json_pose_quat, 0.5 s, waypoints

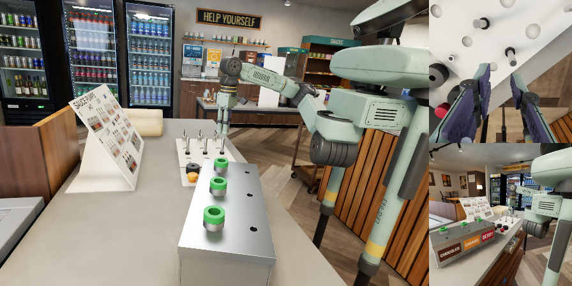R 550 -249 130, 0 1 -100, -52 -86 -1, 26. Base. Camera 607 688 397, -2 -94 -34, -100 -1 8
{"arm": {"position": [0.550, -0.249, 0.130], "rotation": [0.005, -0.963, 0.269, 0.000], "gripper": 0.026}, "base": [0.000, 0.000, 0.000]}

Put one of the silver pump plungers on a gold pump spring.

{"arm": {"position": [0.548, -0.271, 0.126], "rotation": [0.002, -0.963, 0.269, -0.002]}}
